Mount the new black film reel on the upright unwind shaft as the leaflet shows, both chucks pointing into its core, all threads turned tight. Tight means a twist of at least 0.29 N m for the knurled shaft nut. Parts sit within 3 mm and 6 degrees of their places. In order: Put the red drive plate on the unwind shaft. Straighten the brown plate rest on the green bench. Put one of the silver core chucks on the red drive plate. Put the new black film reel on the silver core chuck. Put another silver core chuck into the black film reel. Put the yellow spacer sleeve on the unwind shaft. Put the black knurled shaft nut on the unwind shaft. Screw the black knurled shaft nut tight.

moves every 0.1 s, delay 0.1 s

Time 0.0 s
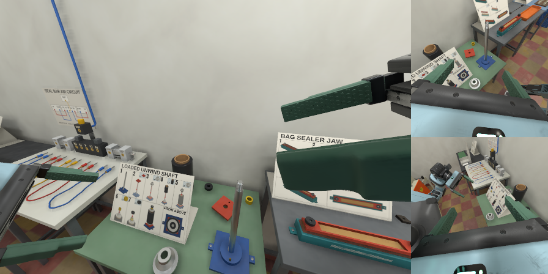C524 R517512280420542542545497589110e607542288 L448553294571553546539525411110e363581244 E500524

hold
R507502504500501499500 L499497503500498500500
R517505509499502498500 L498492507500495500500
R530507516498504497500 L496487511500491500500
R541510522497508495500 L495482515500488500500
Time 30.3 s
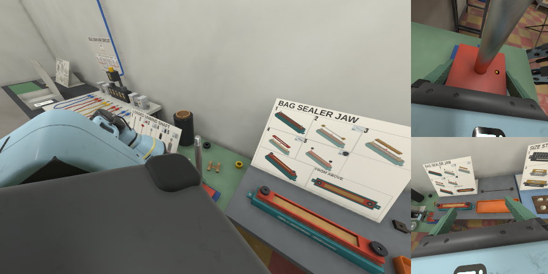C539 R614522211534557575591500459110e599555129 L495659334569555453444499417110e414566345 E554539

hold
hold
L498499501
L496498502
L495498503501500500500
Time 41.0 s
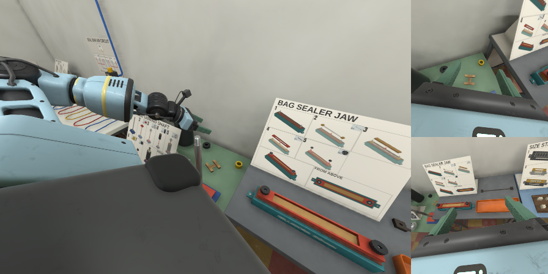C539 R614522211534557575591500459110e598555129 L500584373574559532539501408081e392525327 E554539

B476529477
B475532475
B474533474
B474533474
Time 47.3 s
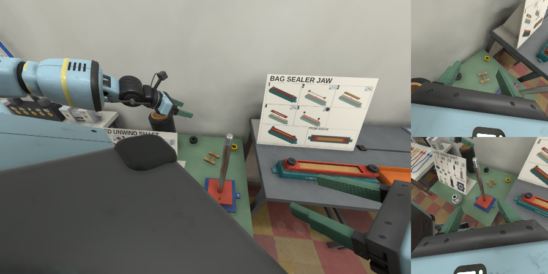C545 R541562277454562563581500559078e608580203 L481582373569559542551501414081e381523312 E546545

R459533514501490501500
R460534513501491501500
R460534512500491500500
R460534511500492500500
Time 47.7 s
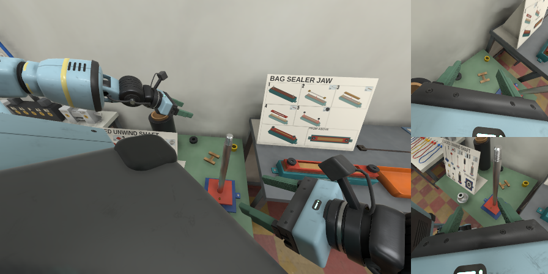C545 R523577283444561556571500571078e599590211 L481582373569559542551501414081e381523312 E546545

R461534510501493501500
R461535509501494501500
R462536508501494501500
R462537507500495501500
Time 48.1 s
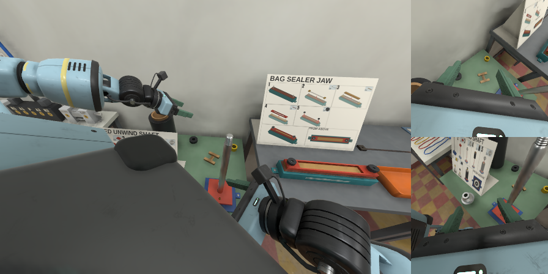C545 R505592288438560550562500578078e588599216 L481582373569559542551501414081e381523312 E546545

R462537507500496501500
R462537506501497501500
R463538505501497501500
R463538504501498501500
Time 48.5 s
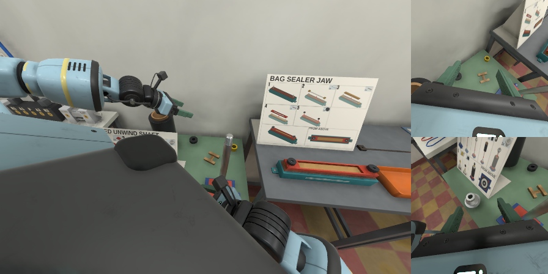C545 R488608291433559546557500582078e576607217 L481582373569559542551501414081e381523312 E546545

R464538503501500502500
R465539502
R467538502501502502500
R469535502501503502500
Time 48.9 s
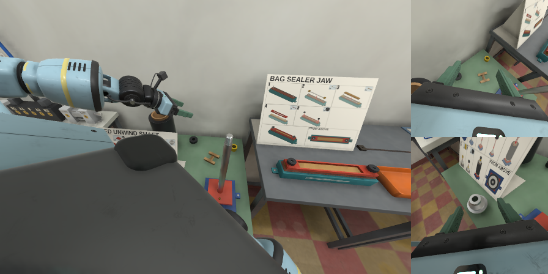C545 R471625292431557545555500583078e563614216 L481582373569559542551501414081e381523312 E546545

R477527502501503501500
R485518502501503501500
R493510501
hold
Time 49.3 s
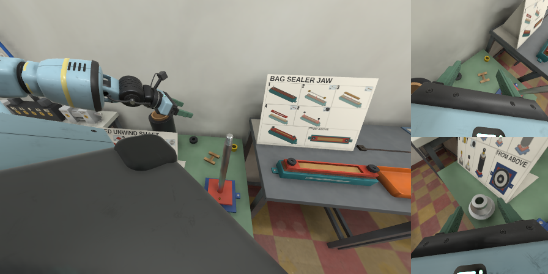C545 R461636293432554549558500581078e553619213 L481582373569559542551501414081e381523312 E546545

hold
hold
hold
R494506505
R487513509500501500500
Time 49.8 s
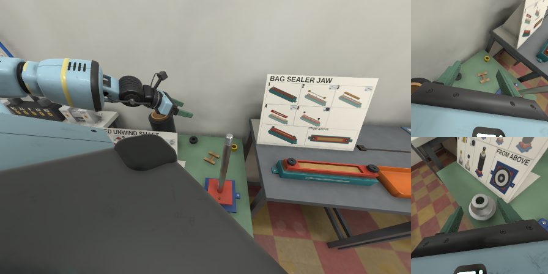C545 R460637293432554549559500581078e552619212 L481582373569559542551501414081e381523312 E546545

R483517511
R483518512
R485515511e487496511
R489511508e494495512
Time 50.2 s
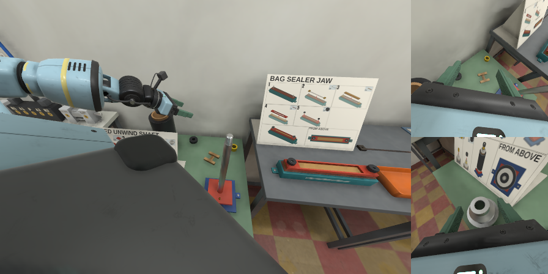C545 R453644297432554550559500580078e545619215 L481582373569559542551501414081e381523312 E546545

R495506504e498496508
R499502501
R500500500
hold
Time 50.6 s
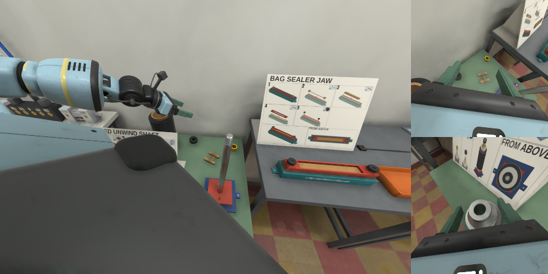C545 R450647300432554550559500580078e543618219 L481582373569559542551501414081e381523312 E546545

R500500500500500500460
R500500500500500500460
R500500500500500500463
hold
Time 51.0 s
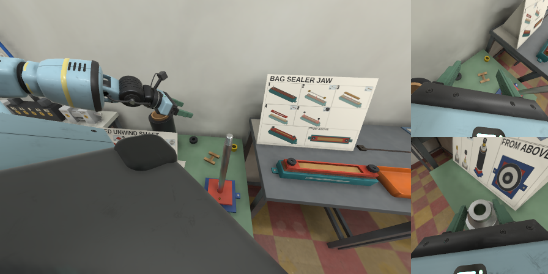C545 R450647300432554550559500580051e543618219 L481582373569559542551501414081e381523312 E546545

hold
hold
R500498500
R500489500
R502478500500499500500
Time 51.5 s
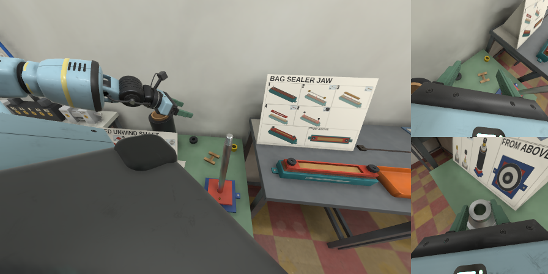C545 R450647299433555550559500580049e543618218 L481582373569559542551500414081e381523312 E546545

R509468499501495501500
R518463496500491501500
R526460496500491500500
R530458497501492500500
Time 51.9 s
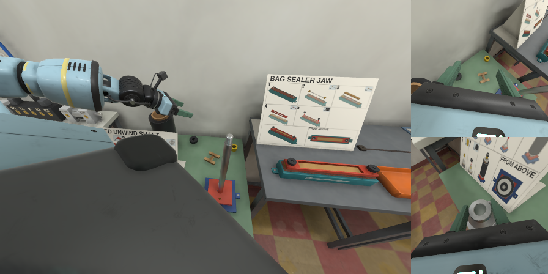C545 R456633298429555543552500585049e550614222 L481582373569559542551500414081e381523312 E546545

R531459496501494501500
R532458497500496501500
R533458498
R533458498501499500500
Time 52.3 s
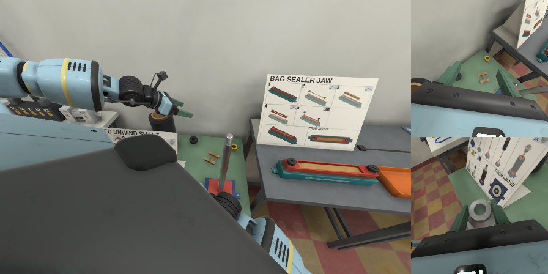C545 R470616297425555538546500589049e565607226 L481582373569559542551500414081e381523312 E546545

R533458498
R533457499500501501500
R533458499500502501500
R533458499501503501500
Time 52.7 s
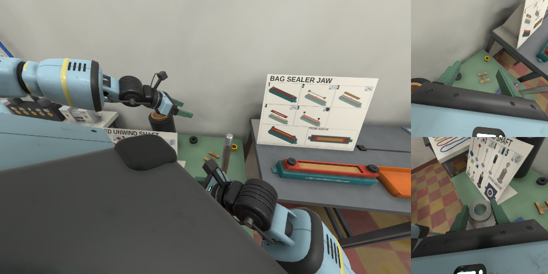C545 R484598296426555538546500589049e576599227 L481582373569559542551500414081e381523312 E546545

R533457500501504501500
R533458500500505500500
R533458501500507500500
R533457501501508501500
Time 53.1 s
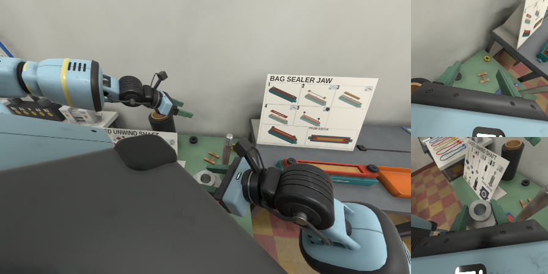C545 R499581296429555543552500586049e586591227 L481582373569559542551500414081e381523312 E546545

R533457501501508501500
R533457501500509501500
R533456501500510500500
R533457502501511500500
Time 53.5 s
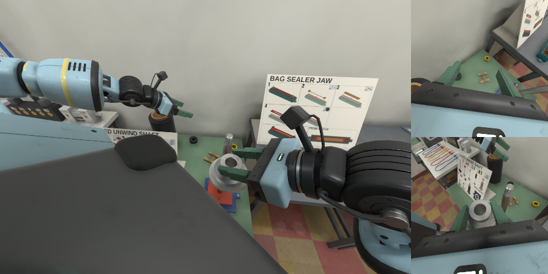C545 R513563296434555552562500578049e594581227 L481582373569559542551500414081e381523312 E546545

R532459502501512501500
R529463501500512501500
R522472501500511500500
R513482501501508500500
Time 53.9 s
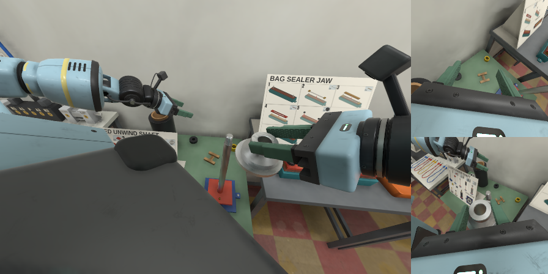C545 R526546297445555563575500566049e600569226 L481582373569559542551501414081e381523312 E546545

R505491501
hold
hold
hold
R494499510
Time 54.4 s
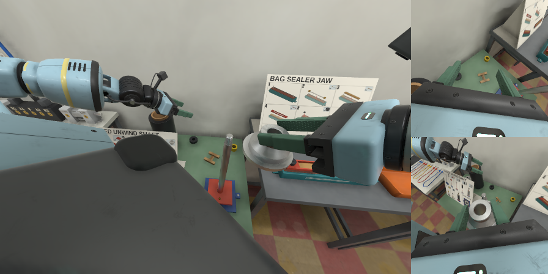C545 R529543297448555566578500562049e602565226 L481582373569559542551500414081e381523312 E546545

R487499522
R481499531
R478499536
R477500537
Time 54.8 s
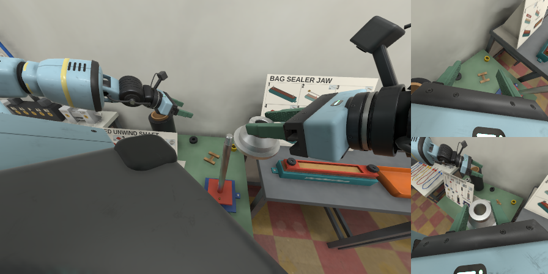C545 R524543306448555566578500562049e597563232 L481582373569559542552501414081e381523312 E546545

R479503534
R485511523
R493519510
R499521502
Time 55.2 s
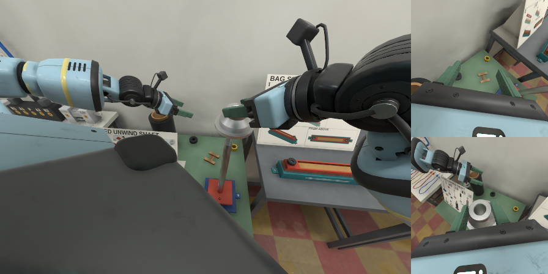C545 R515546320448555565578500562049e589562241 L481582373569559542552501414081e381523312 E546545

R501522500
R500525500
R500530499
R500537499
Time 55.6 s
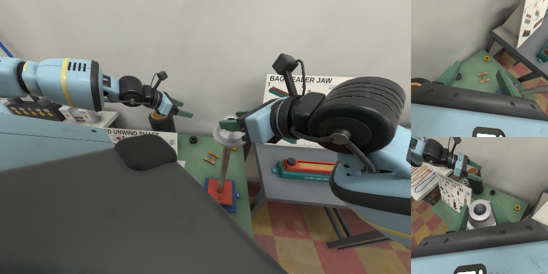C545 R514557321448554566578500562049e588569239 L481582373569559542551501414081e381523312 E546545

R501545500500501500500
R501550500
R502554501
R502555501
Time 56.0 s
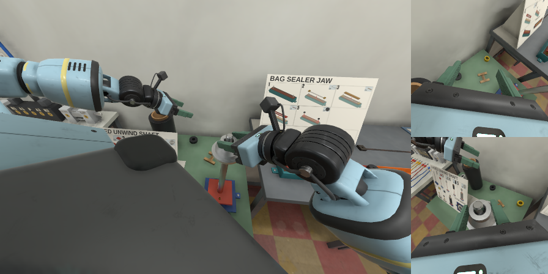C545 R514575320448554566578500562049e588581233 L481582373569559542551501414081e381523312 E546545

R502554501
R502555501
R502555501
R502555501
